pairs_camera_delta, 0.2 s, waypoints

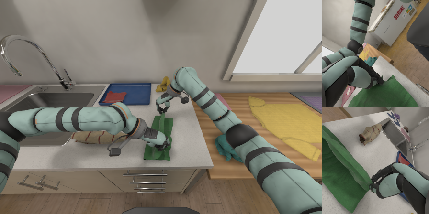R 16 24 538, 12 73 68, -99 1 17, 0, tips 15 41 101, 20 49 105, 4 40 102. L 1 153 397, 20 68 71, -98 6 21, 0, tips 10 -42 102, 17 -33 102, 4 -45 106. Base. Head 0 35. Camera 1365, 0 -73 -68

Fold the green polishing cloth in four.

R: position x=+7 y=+6 z=+7 rotation rx=-0.1 ry=-1.0 rz=+1.8 thumb thumb_x=+1 thumb_y=+19 thumb_z=-11 index index_x=-4 index_y=-21 index_z=-10 middle middle_x=+0 middle_y=-3 middle_z=-2 | L: position x=+5 y=+6 z=+6 rotation rx=-0.1 ry=-0.3 rz=+1.8 thumb thumb_x=+7 thumb_y=-25 thumb_z=-15 index index_x=-2 index_y=+12 index_z=-8 middle middle_x=+0 middle_y=+14 middle_z=-7 | base forward=+0 left=+0 turn_left=+0.0
